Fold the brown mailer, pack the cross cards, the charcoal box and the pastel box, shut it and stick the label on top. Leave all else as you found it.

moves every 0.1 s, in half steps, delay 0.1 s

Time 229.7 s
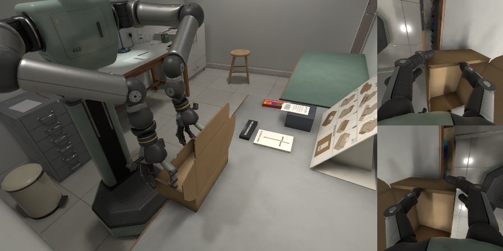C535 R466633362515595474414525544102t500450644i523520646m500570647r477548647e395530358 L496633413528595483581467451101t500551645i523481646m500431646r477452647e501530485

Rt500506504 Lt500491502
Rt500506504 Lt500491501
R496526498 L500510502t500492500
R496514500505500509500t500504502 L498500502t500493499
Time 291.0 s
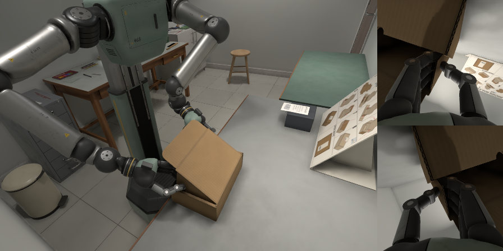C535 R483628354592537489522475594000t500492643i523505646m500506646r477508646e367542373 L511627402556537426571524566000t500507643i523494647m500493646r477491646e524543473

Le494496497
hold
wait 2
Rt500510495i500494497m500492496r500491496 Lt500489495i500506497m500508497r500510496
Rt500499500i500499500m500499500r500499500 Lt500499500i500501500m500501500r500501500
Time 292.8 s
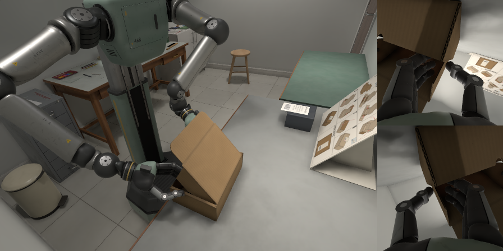C535 R483629354593535490520476595023t500477645i523518647m500518647r477518647e368545373 L511628402556535425573523565020t500520644i523482647m500482646r477481647e524544473

R462474520 L465474528
R454470515 L467472539
R455476491 L488476551
R457486455 L519484567
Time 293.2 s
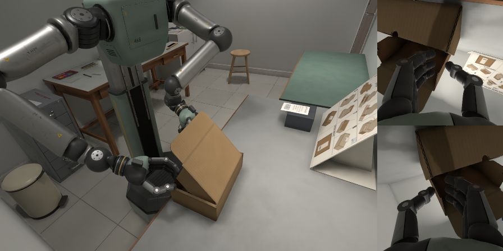C535 R475624357593535489520476595020t500480645i523518647m500518647r477518647e361540375 L505624407556535425573523565019t500520644i523482647m500482646r477482647e529555481

R473486435502500504500 L531486562499500506500e551480544
R499472436506502515500 L525484543502502518500e544448523
R524456444511504525500 L515482526507502527500e534424502
R540448452513506532500 L506484515508502533500e518384480
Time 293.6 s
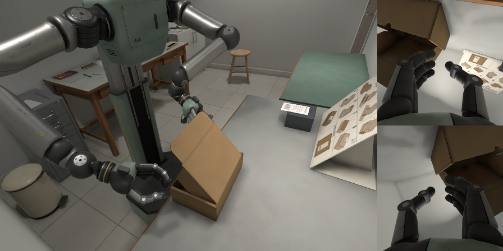C535 R470620345591539490521475594020t500480645i523518647m500518647r477518647e357536377 L509621419553539425571527564019t500520644i523482647m500482646r477482647e539553491

R549440455512508534500 L505484513508502537500e502338462
R551442459514508536500 L507486511510502535500
R553440458514506536500 L507484511512502536500e497354508
R554444464514506536500 L505482511512504538500e529406550
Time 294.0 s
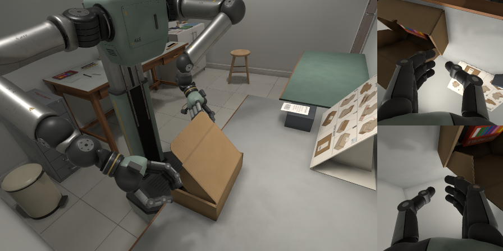C535 R480609335579561490532472590020t500480645i523518647m500518647r477518647e362532374 L511618421540555427564541565019t500520644i523482647m500482646r477482647e541524487

R557450472514506536500e605480460 L503480510510504539500e555454587
R558460484514506536500 L503480508510504539500e565498604
R568474506512506534500 L503478506508506537500e560520606
R579494531513506532500 L505480507508506537500e549528598
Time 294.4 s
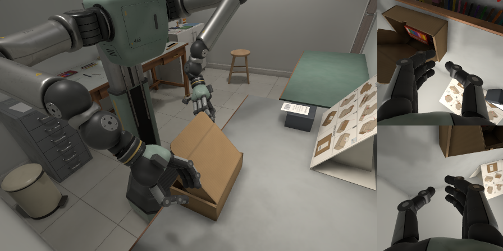C535 R491599327561579495543473586020t500480645i523518647m500518647r477518647e382528366 L511615423521570431552551568019t500520644i523482647m500482646r477482647e550513501

R585510552511506527500 L505480507508504537500e533514580
R581522566507504523500 L505482507510504537500
R576528571508504521500 L505480507510504537500
R574528571508504521500 L503482506508502537500
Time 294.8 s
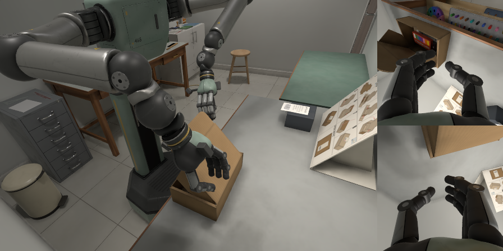C535 R509601337544590499551476582020t500480645i523518647m500518647r477518647e408526364 L512612424498577436539560570019t500520644i523482647m500482646r477482647e558515519

R576528571508504521500 L505482507508502537500
R576528573508504521500 L505484509510504537500
R576530573508504521500 L507482507510504537500
R574530571508504521500 L505484509508504535500e504510521
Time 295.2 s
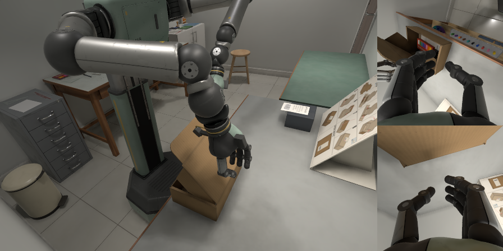C535 R527608353527596505558480579020t500480645i523518647m500518647r477518647e441527373 L513608425473577442521563574019t500520644i523482647m500482646r477482647e560517529

R556522557506502515500 L503484506508504537500e504510517
R525506527501502506500 L503484506510504537500
L502484504510502535500
R492498499500500500500 L500486504510502535500
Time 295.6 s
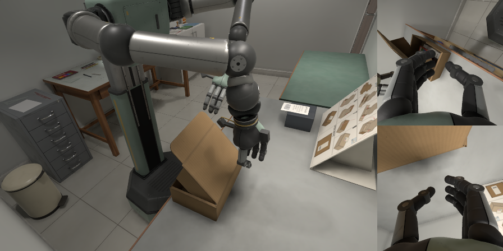C535 R537612362518598508561482577020t500480645i523518647m500518647r477518647e455528382 L514605427453571447508563578019t500520644i523482647m500482646r477482647e561518532

R494498499 L502486504510504537500
L504486502508504537500
L504488502508504537500
L502488500508504537500
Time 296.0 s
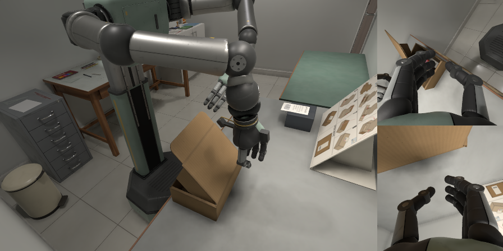C535 R537612362518598508561482577020t500480645i523518647m500518647r477518647e456528382 L514602427434559453493557582019t500520644i523482647m500482646r477482647e561524533

L500488500510504535500
L498488498510502535500
L494478483507502527500
L487460458502502514500
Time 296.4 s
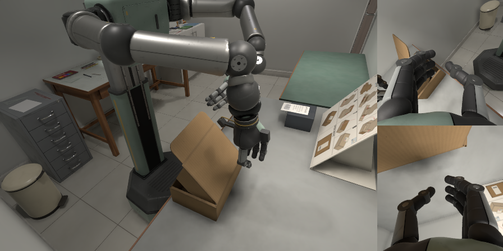C535 R537612362518598508561483577020t500480645i523518647m500518647r477518647e455528382 L514599427419542459481547586019t500520644i523482647m500482646r477482647e561532531

L481448439e490486447
L478450431e487482440
L482462444500498498500e487492454
L489482473
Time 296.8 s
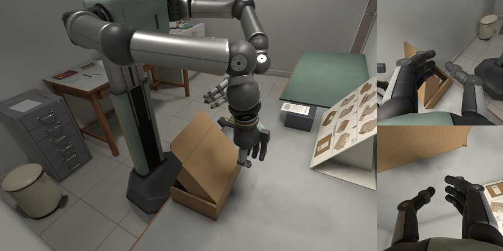C535 R537612362518598508561483577020t500480645i523518647m500518647r477518647e455527382 L511589415416537460479545587019t500520644i523482647m500482646r477482647e559531521

hold
L500498504
hold
hold
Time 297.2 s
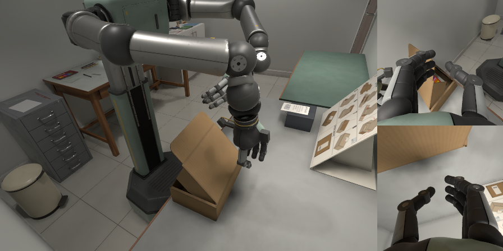C535 R537612362518598508561483577020t500480645i523518647m500518647r477518647e455528382 L510587412417538460478545587019t500520644i523482647m500482646r477482647e558531519

hold
R494498501 L496500500
R494498501
hold
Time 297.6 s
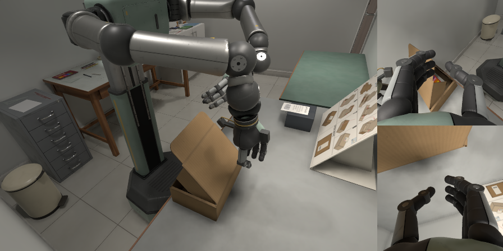C535 R537612362518598508561482577020t500480645i523518647m500518647r477518647e455528382 L510587412417538459478545587019t500520644i523482647m500482646r477482647e558531519

hold
Lt500513500i500492499m500491500r500491500
Lt500523503i500490501m500487502r500487502
Lt500524502i500489501m500485503r500485503
Lt500516502i500488501m500485502r500485502
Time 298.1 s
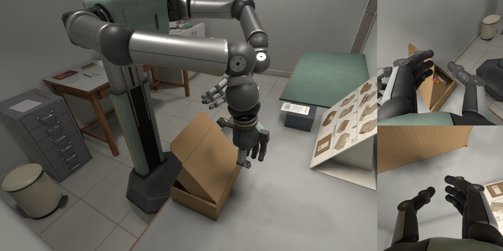C535 R536612361518598508561482577020t500480645i523518647m500518647r477518647e455528382 L510588411417538459478545587035t500529645i523476647m500476647r477475647e558531519

Lt500511501i500489500m500484501r500484501
Lt500508501i500490499m500484500r500484500
Lt500508501i500490499m500484499r500484499
Lt500507501i500492499m500485499r500484498
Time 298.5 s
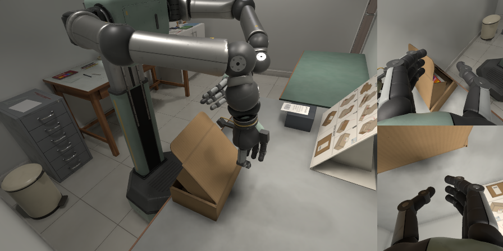C535 R536612362518598508561482577020t500480645i523518647m500518647r477518647e455528382 L510588411417538459478545587071t500546648i523463648m500457649r477456650e558531519

Lt500507501m500488499r500484498
Lt500507501m500492500r500485497
Lt500507500i500499500m500493500r500488498
Lt500508500m500494500r500490498
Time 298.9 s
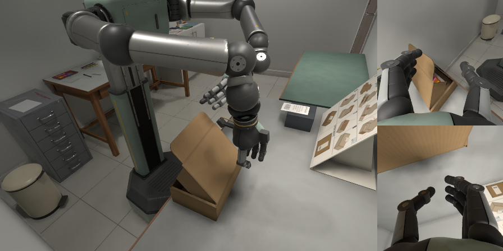C535 R536612362518598508561482577020t500480645i523518647m500518647r477518647e455528382 L510588411417538459478545587095t500554649i523456647m500441649r477437647e558531519

R496500504t500498500i500502500m500502499r500502500 L496500500t500508499m500494499r500493498
R496512504t500494500i500505500m500505499r500506500 L479512492498500496500t500508499m500494499r500493498
R494526503500498500500t500491500i500509500m500509500r500509500 L460524483497500494500t500508499m500494499r500494499
R494534503t500489500i500511500m500511500r500511500 L454530483495500493500t500507499m500495499r500495499
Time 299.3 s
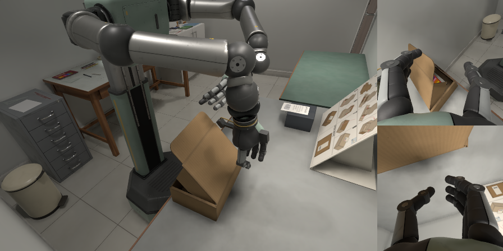C535 R536613362518598508561483577023t500479645i523520647m500520646r477520647e455528382 L508589411417539459479546586111t500563648i523456647m500434648r477427645e558531518

R494536503t500488500i500512500m500512500r500511500 L457530489497498494500t500507498m500495499r500495499
R491538505t500488500i500512500m500512500r500512500 L466530502498498496500t500508497m500496499r500494498
R491538507t500488500i500512500m500512500r500512500 L475528509r500494498
R491538507t500487500i500512500m500512500r500512500 L487528509
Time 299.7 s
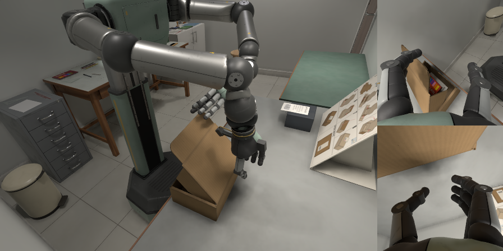C535 R535622362518598508561482577048t500466645i523533647m500533647r477533647e455533382 L500596408419541458480548585125t500571647i523456647m500428647r477419643e557535515

R491538505t500487500i500512500m500511500r500512500 L496528504498500498500m500499500
R489536507t500487500i500511500m500511500r500512500 L500524502491500487500e499494494
R485534510t500487500i500511500m500512500r500512500 L496522504485500474500t500501500
R479526512t500487500i500511500m500512500r500511500 L496520504482500468500
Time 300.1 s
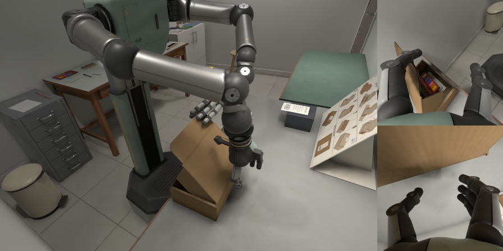C535 R534630363518598508561482578076t500452645i523547647m500546647r477547647e454537382 L498602409421543457482552584126t500575645i523456647m500425646r477415642e556537514

R476516513t500488500i500512500m500512500r500511500e479506490 L496520504482500468500m500503501
R483508510t500489500i500512500m500511500r500511500 L498520502484500468500m500505502
Rt500489500i500510500m500510500r500510500 L500520502484500468500m500506502
Rt500493500 L502522500482500466500m500506502
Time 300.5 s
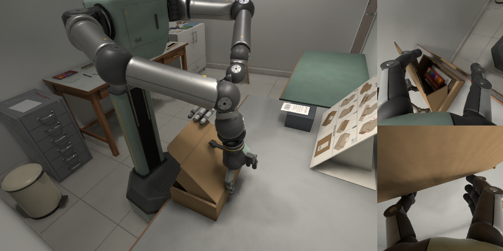C535 R530635365518598508561482578104t500439645i523561647m500561647r477561647e450539379 L498606409432554450496565576126t500576645i523456647m500425646r477415642e557532515

Rt500494499i500503499 L504522500482500468500
Rt500496499 L504520500482500468500e499488494
Rt500496499 L506518499482500468500m500502501
L506518497482500466500m500500501
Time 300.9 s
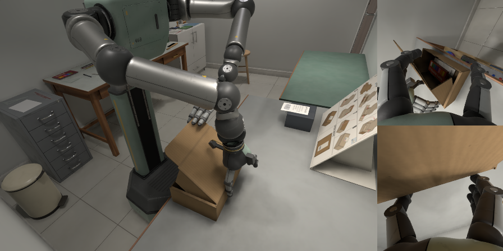C535 R530635365518598508561482578118t500432645i523567647m500568647r477567647e450539379 L499611408447561442513574566126t500576645i523456647m500428647r477415642e557530515

L508522497484498466500i500501500m500499500
R498498502 L511520495484498468500i500503500m500498499
L513520491482498468500i500505500
L515520492482498468500i500508500m500499499e495506487
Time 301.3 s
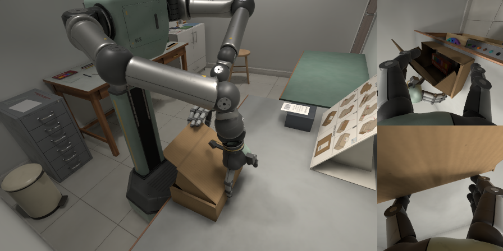C535 R530635365518598508560482578121t500429644i523568646m500568647r477567647e450539380 L501615407462564433532577555126t500576645i523453646m500426647r477415642e557529514

Rt500501501 L517518492484498468500i500509500m500504501
L517516490484498468500m500510504
Ri500500501 L517516490484498468500e496532498
Rt500502501 L517516490484498468500e498540504
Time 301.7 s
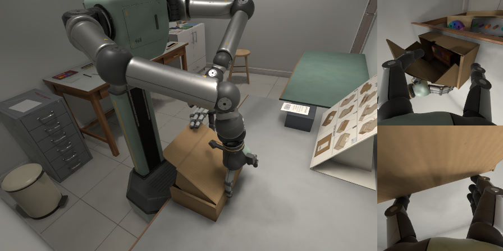C535 R530635365518598508560482578121t500429645i523568646m500568647r477567647e450539380 L505619405477561424550574544126t500576645i523461646m500418643r477415642e557531513

Rt500502500 L519514490484498466500i500489500e494538497
L521514488484498466500i500485500e493538495
Rt500505501i500498500m500498500r500499500 L524512487484498468500i500485500e493546505
Rt500508502i500496501m500496501r500497501 L524512487484498466500i500488499e491554507
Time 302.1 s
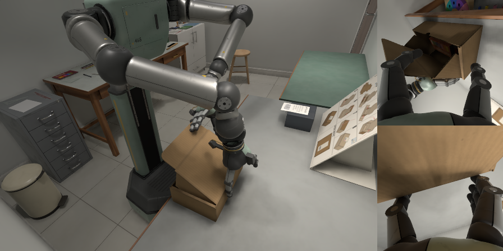C535 R530635365518598508560482578119t500430645i523568647m500568647r477567647e450539380 L508621403491553416567565534126t500576645i523454647m500417642r477415642e556539514

Rt500508502i500496501m500496501r500496501 L524510487484498466500i500497499e489556509
L524506487484498466500i500507500e488546501
Rt500501500i500498500m500499500r500499500 L526506487484496466500e484546498
Rt500499500i500499500m500501500 L521506488484498466500e482550500
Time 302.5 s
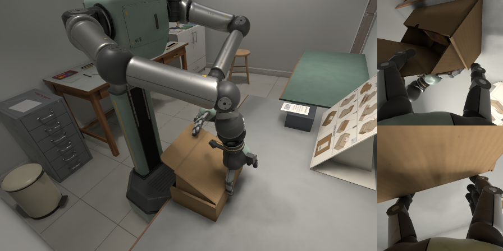C535 R530635365518598508561482578109t500437647i523566647m500564648r477564648e450539380 L513622400503542409582551527126t500576645i523446646m500419643r477415642e554550516

Rt500497499m500502499r500502499 L521502488482498466500i500501500m500506503e479556504
Rt500497499i500501500 L521498488480500465500i500502500m500506502e477554503
Rt500497499 L521496488480500465500m500506502e478546498
Rm500501500r500501500 L521494488480500467500m500506502e476546499
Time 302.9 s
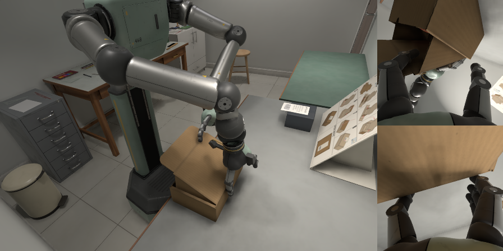C535 R530635365518598508561482577112t500435646i523566647m500565647r477565647e450539380 L519622397513526404593531521126t500576645i523452646m500427647r477415642e549563516

Rm500501500r500501500 L519494490480500467500e474546497
Rt500498500 L521492490480498465500
L519490490482498468500
L515490492486498478500i500504500
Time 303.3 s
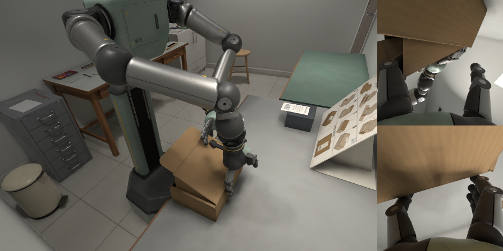C535 R530635365518598508561482577114t500434646i523566647m500566647r477566647e450539380 L522621395517512402597513519126t500575645i523451646m500430648r477415642e546569516

Rt500499500 L511490495493498493500i500507500
L502496500501498510500i500509500
L491500505507498523500
Rm500501500 L483504510511498529500m500501501
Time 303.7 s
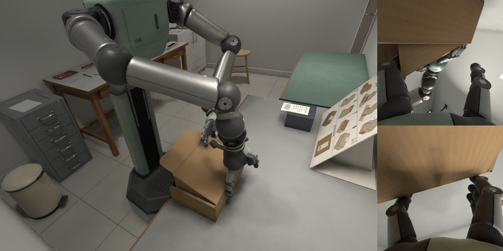C535 R531635364518598508561482577116t500432646i523566647m500566647r477567647e450539380 L523621395517511402598509518126t500575645i523450645m500430648r477415642e545569516

L476502513514498534500e513484512
L474502515516498534500i500501500e517478512
L476500513516500532500i500501500
L476502513518500532500
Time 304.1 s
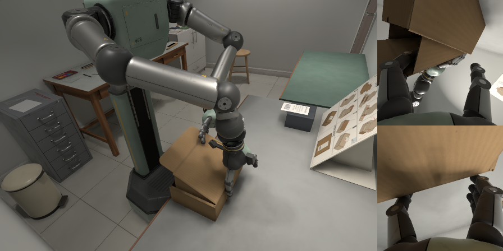C535 R530635365518598508561482577117t500432646i523567647m500567647r477567647e450539379 L518622397514525404593530522126t500575645i523457645m500431649r477415642e549565519

L478498514518500532500
Rm500499500 L476496515518502532500
Rt500499499i500501499m500500499r500501499 L478496516518502532500
Rm500500499 L478496514520502533500e513472506
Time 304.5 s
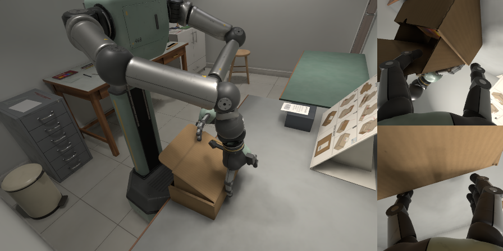C535 R530635365518598508561482577117t500432646i523567647m500567647r477567647e450539379 L514623400506540409583548527126t500575645i523457645m500431649r477415642e552562523

Rm500501500r500501500 L476494513520502533500e512472501
L476492513520502533500i500499500e510474499
L476492513520502533500m500502501e508476497
L478488514520502533500
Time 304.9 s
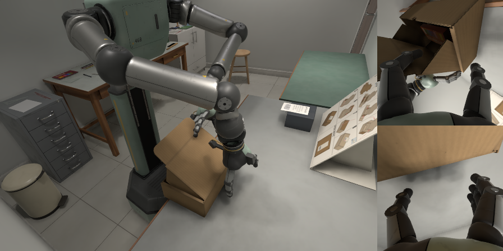C535 R530635365518598508561482577119t500431645i523568646m500568646r477568647e450539379 L509622403495552415569563534126t500575645i523458646m500429648r477415642e554557524

L478484514522502533500
L480478514520502533500
L479468512520502533500
L483450510519502530500
